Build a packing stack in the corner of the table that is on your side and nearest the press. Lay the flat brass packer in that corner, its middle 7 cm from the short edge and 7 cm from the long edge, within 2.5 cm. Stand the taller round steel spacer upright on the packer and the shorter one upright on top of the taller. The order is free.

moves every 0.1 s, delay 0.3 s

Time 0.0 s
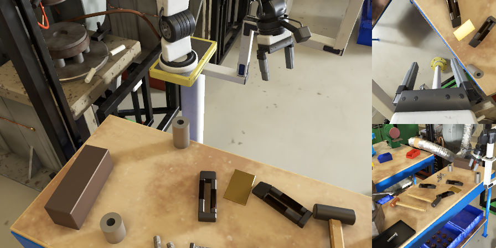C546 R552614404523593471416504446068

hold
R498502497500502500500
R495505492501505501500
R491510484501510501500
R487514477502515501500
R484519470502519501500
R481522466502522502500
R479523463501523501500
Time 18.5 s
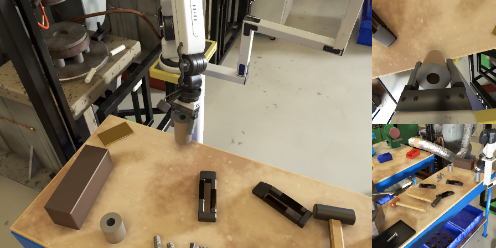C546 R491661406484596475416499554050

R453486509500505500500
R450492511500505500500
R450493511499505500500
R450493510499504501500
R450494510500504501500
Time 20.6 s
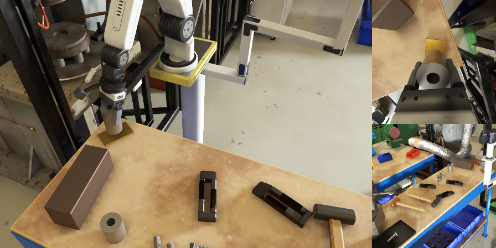C546 R438664416480596478427500568050

R500499500
hold
hold
R500501500500500500518
hold
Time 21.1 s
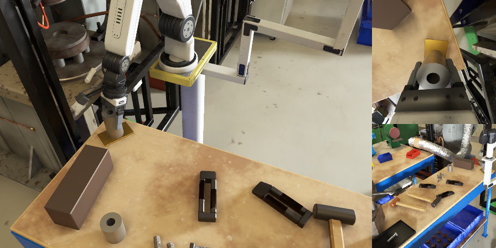C546 R438668416480596478427500568050

hold
R501501501500500500500
hold
hold
R500492500
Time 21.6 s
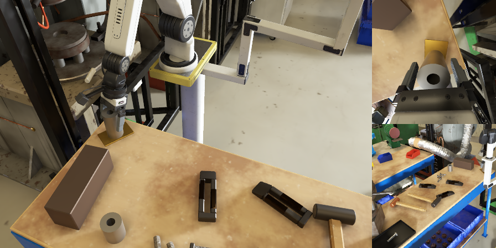C546 R438668416480595478427500568068

R500481500
R500468500
R501458497500499500500
R502455486500498500500
R504459473500497500500
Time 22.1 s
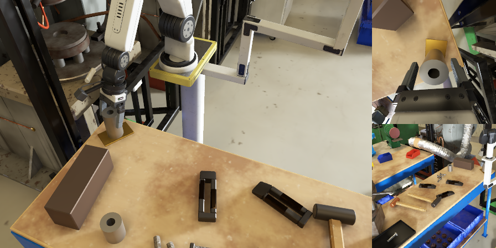C546 R438663416480595478427500568068

R506473459500496500500
R507488449499495500500
R508498445499495500500
R508500444499495500500
R509501444499494500500
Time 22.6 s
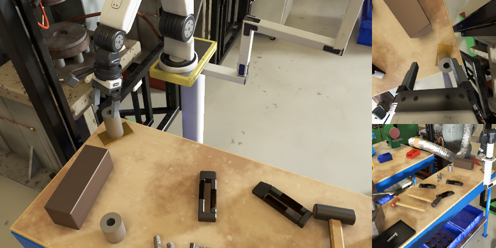C546 R441643400481595476423500564068

R509501444499494501500
R508501444499494501500
R508500444499494500500
R508500444499494500500
R509501444499494500500
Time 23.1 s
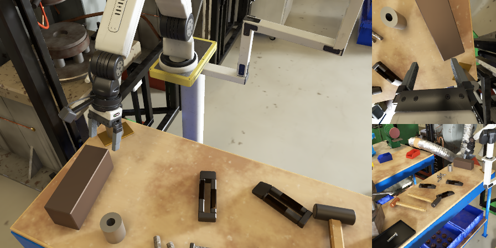C546 R445644373482595474417500556068

R509505445499494500500
R508509448499495500500
R506520458499496501500
R504530470499497501500
R502529484
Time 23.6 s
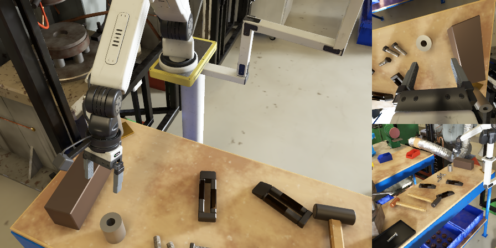C546 R450645344485595471412500547068

R501521494500499500500
R500511499500499500500
hold
hold
hold
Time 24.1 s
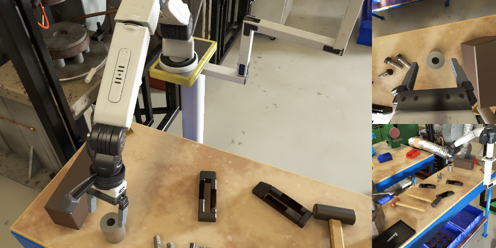C546 R452657333485594470410500543068

R500507500
R500515501
R500525501
R500530500
R500531500
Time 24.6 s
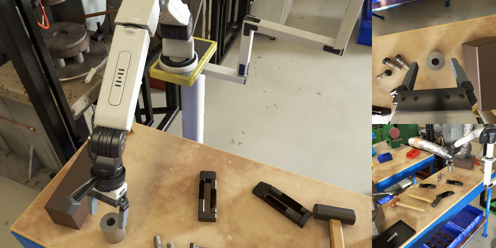C546 R452660333486594470410500543068

R500527500
R500520500
R500513500
hold
R500502500
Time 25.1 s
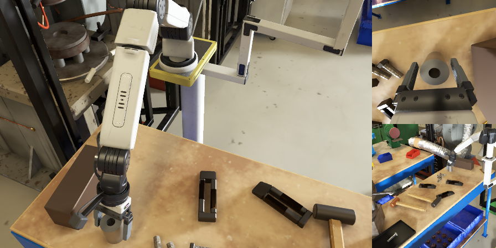C546 R452674333486594470410500543068

hold
hold
R500500500500500500460
R500500500500500500460
R500500500500500500460
R500500499500500500490
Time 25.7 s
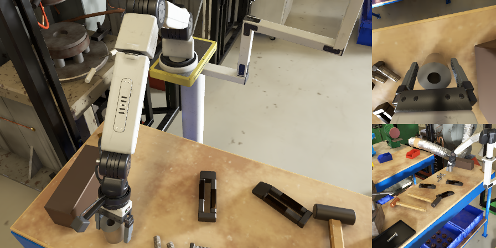C546 R452676333486594470410500543068

R500498500500500500490
R500492500500500500490
R500483500
R499468500499501500500
R499456504499502500500
R498451513500503500500
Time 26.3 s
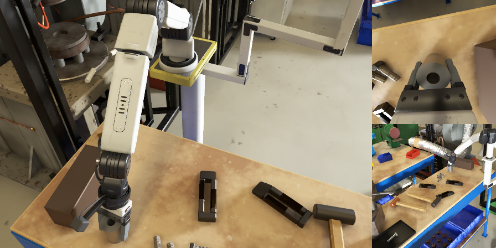C546 R452675334486595471410500543049

R497454522500504500500
R495461533500505500500
R494469541500506500500
R493477547500507500500
R492483549500507500500
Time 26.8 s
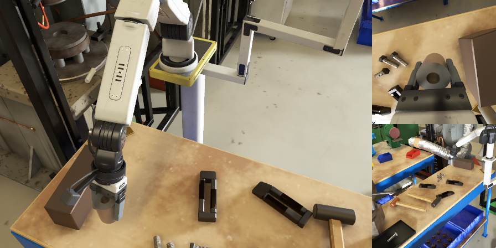C546 R451656338485594471412500547049

R492485550500507500500
R492486551500507500500
R493486551500507500500
R493486551501507500500
R493485551501507500500
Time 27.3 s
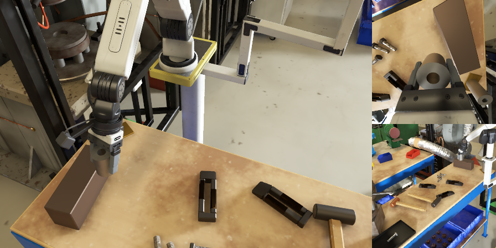C546 R447645362481594472418500557049

R492486551500507500500
R492486550500507500500
R493487550500506500500
R493491550500506500500
R493499549500505500500
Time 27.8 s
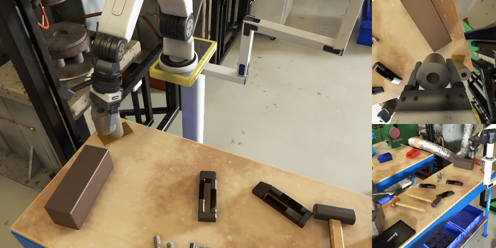C546 R443638389478594475426500567049

R494514537501504500500
R496525523501503500500
R498525511500502500500
R500517504
R500508501500501500500
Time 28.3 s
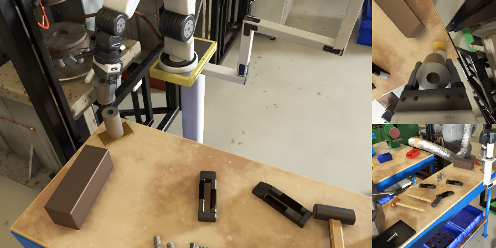C546 R439638413476594477433501574049

hold
R500498500
hold
R501499500
R501503500
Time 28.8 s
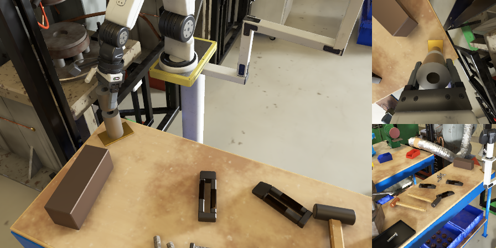C546 R438646416475594478435500576049

R500508500
R500511500
R500511501
R501508501
R500503500
R500500500
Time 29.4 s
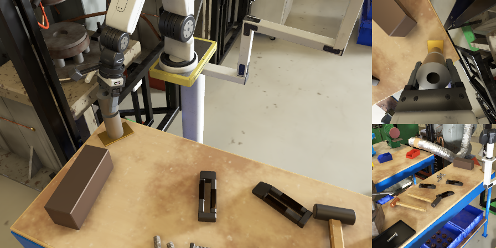C546 R438651416475594478435500576049

hold
hold
R500501500500500500519
hold
hold
hold
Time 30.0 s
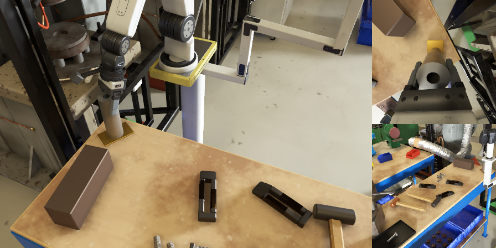C546 R438653416475594478435500576054

hold
hold
R500492500
R500482500
R500468500
R502459499
